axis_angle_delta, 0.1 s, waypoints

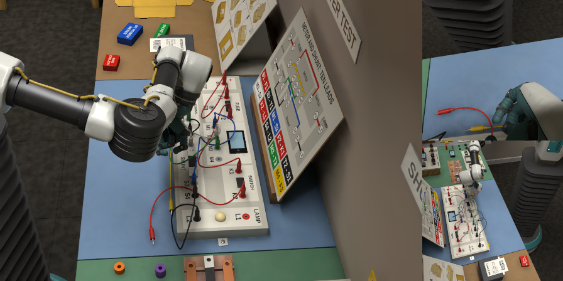R 212 -514 137, -57 -38 -73, 3 87 -48, 8, tips 17 31 106, 18 63 108, 7 43 74, -10 40 66, -21 39 60. Base. Camera -709 -829 1131, 70 17 -69, 26 -96 3

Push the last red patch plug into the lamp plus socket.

position: -2.1 1.8 -1.7; rotation: 0.71 0.25 0.66 13.7; gripper: 0.8; thumb: 0.1 -0.1 0.1; index: -0.1 0.0 0.0; middle: 0.0 0.0 0.0; ring: 0.0 0.0 0.0; little: 0.0 0.0 0.0
base: 0.0 0.1 0.0
